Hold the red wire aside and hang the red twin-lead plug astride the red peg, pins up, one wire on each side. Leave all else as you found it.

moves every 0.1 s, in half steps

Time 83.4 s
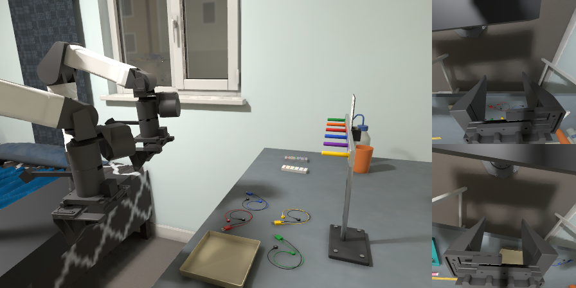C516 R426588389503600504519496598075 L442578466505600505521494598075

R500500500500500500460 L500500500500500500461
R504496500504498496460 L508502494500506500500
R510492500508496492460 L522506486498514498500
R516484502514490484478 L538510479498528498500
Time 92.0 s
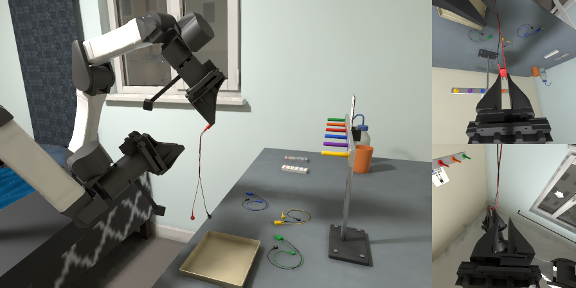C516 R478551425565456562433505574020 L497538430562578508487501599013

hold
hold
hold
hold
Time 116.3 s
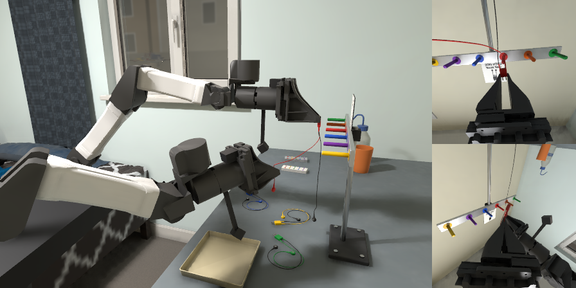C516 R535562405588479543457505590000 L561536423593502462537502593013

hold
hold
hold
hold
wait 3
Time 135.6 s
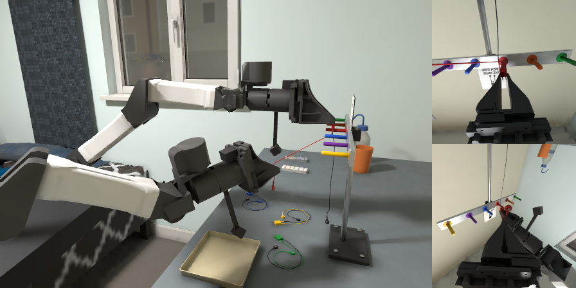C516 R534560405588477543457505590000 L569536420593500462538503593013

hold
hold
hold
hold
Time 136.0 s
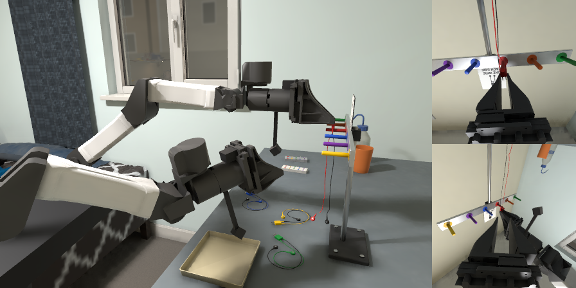C516 R534561405588477543457505590024 L569536420593500462538503593013

hold
L494508498502498506510
L494508498502498506504
hold
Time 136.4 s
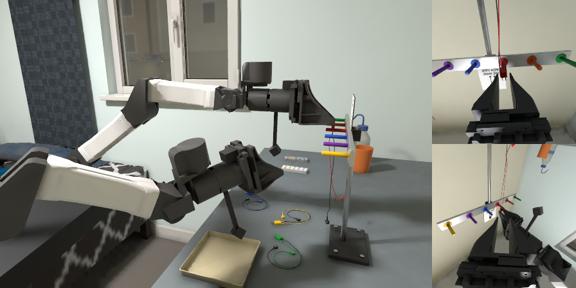C516 R534561405588477543457505590024 L568537420593501463537503593017

R494484498 L496504498500500504500
R486484496 L496502498500500504513
R478486494502498498500 L496498496500500502500
R470486491 L496494498
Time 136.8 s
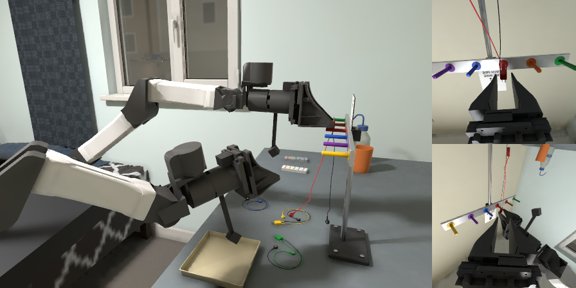C516 R532563404588479543457505590024 L568538420593503463537503593030

R462486489500498502500 L494488504500500498500
R456486487498498508500 L488478508500500494500
R448488483494500518500 L476480514
R438494477488500528500 L466474521500500496500
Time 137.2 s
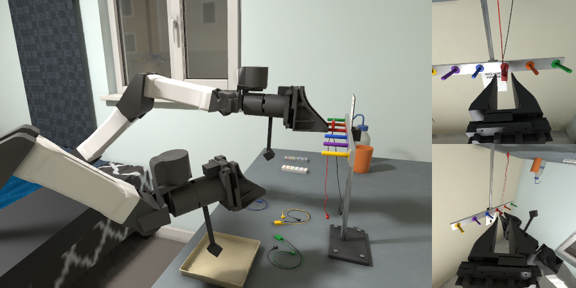C516 R523571399589490544457504590024 L564541421593504463537503593030

R432502473483500536500 L458470527
R430510473483500538500 L453468533502502500500
R440514479485502534500 L449472543508502510500
R454514485488502528500 L445476551512502520500
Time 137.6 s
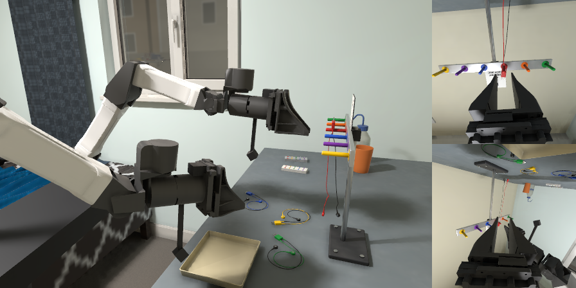C516 R511576394589516543456504590024 L555544427592510462538503593030

R472506492 L439480555513500528500
L439480551513502530500
L451472541512502522500
L463464533508502512500
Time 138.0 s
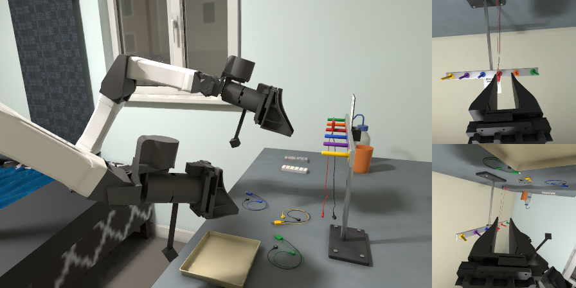C516 R509578393588523542456504589024 L547547435587533464537503593030

L478468522
hold
hold
hold
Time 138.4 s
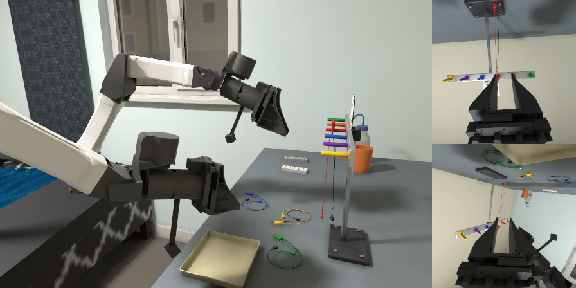C516 R510575394588521543456504590024 L545547438585539464537504593030

hold
hold
hold
hold
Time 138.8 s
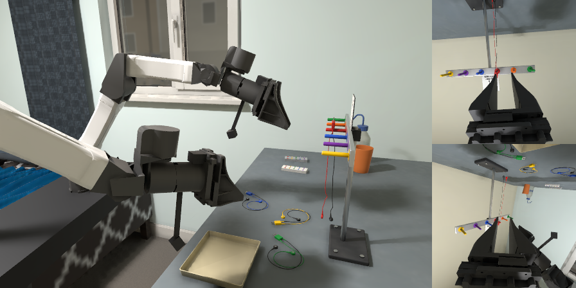C516 R512570395589517543456504590024 L546542438586535464537503593030

hold
hold
hold
hold
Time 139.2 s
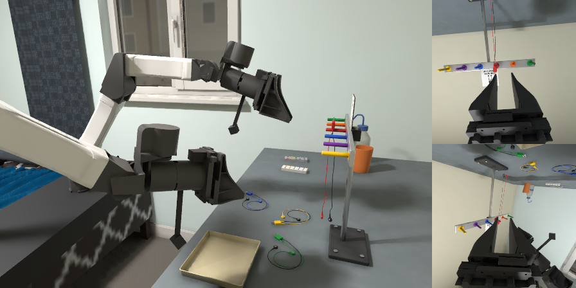C516 R512570395589517543456504590024 L547538437588532464537502593030

hold
hold
hold
hold
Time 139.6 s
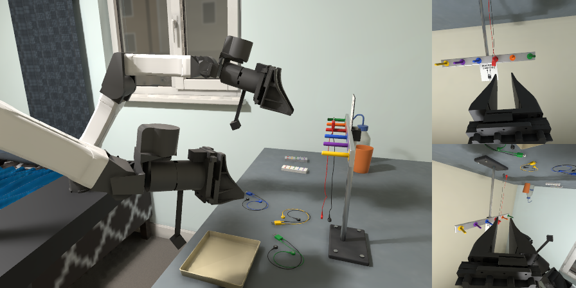C516 R512570395589517543456504590024 L548533437589528464537501593030

hold
hold
hold
hold
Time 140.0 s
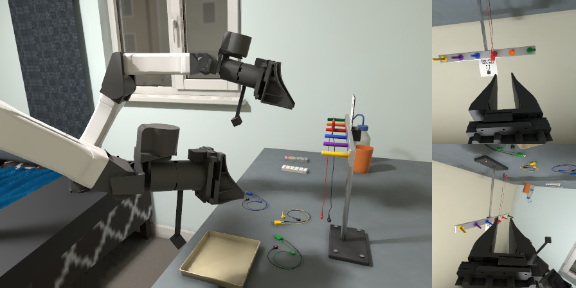C516 R512570395589517543456504590024 L549530437590525464537500593030

hold
hold
hold
hold
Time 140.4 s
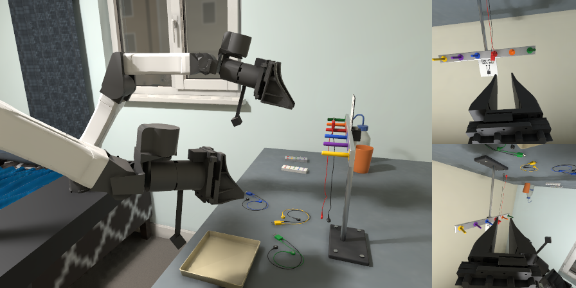C516 R512570395589517543456504590024 L549530437590525464537500593030

hold
hold
hold
hold
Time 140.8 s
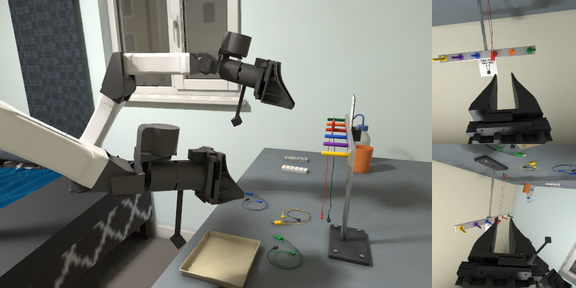C516 R512570395589517543456504590024 L549530437590525464537500593030

hold
hold
hold
hold
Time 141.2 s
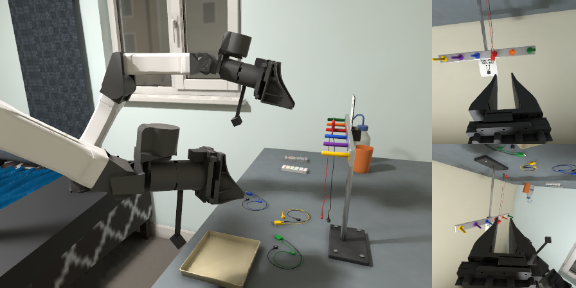C516 R512570395589517543456504590024 L549529437590525464537500593030

done
